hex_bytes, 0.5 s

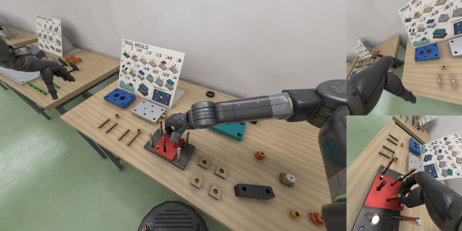R 2 468 307, -1 100 -1, -71 0 70, 12, tips 15 32 125, 24 59 125, 6 60 125, -10 43 56, -22 42 51. L -439 303 426, 0 100 0, 1 0 -100, 96, tips 15 12 123, 21 -106 124, 4 -106 125, -13 -107 122, -28 -104 102. Base. Head 0 46. Camera 526, 0 74 67, 100 0 0

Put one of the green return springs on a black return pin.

800800800800800800C4E7FF78780980686B8028008648038067FA81A800800800800800800800800800000800800800800800800800800800800800800800800800800800800800800
